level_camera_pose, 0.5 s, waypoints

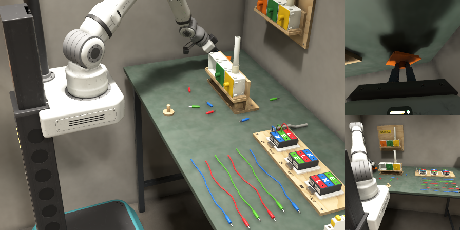R 221 964 2008, 68 70 22, -23 -8 97, 16. Base. Camera 1015, 0 54 84, 100 0 0
R555741752568570522477492597016 B500500500

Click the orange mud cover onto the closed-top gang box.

R537730740570570516536447577000
